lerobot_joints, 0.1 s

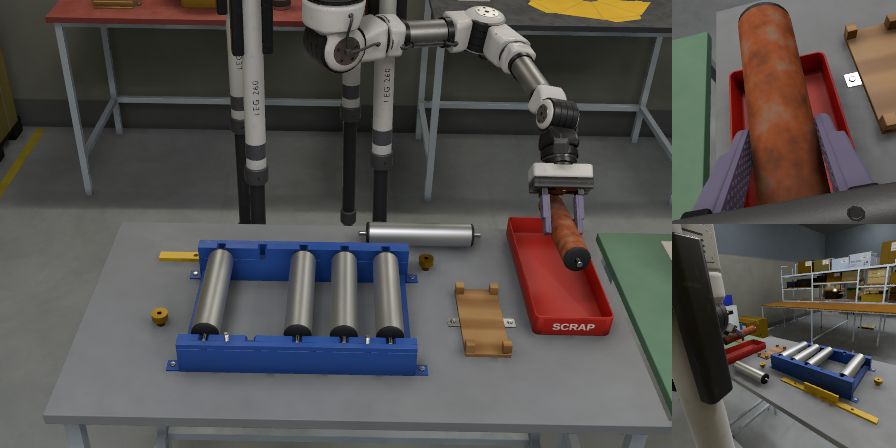R joints -104 87 97 108 81 36 19, 710 319 133, 73 -21 -65, -27 -96 1, 47. Torso joints 662. Base. Camera 1815 -417 989, -80 22 -56, 25 97 1
{"j1.pos": -103.8, "j2.pos": 87.0, "j3.pos": 97.1, "j4.pos": 107.8, "j5.pos": 80.5, "j6.pos": 36.3, "j7.pos": 18.8, "grip.pos": 43, "t1.pos": 662.2, "forward.pos": 0.0, "left.pos": 0.0, "turn_left.pos": 0.0}

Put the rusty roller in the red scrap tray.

{"j1.pos": -103.2, "j2.pos": 86.0, "j3.pos": 99.9, "j4.pos": 106.5, "j5.pos": 82.3, "j6.pos": 35.9, "j7.pos": 19.3, "grip.pos": 34, "t1.pos": 662.3, "forward.pos": 0.0, "left.pos": 0.0, "turn_left.pos": 0.0}
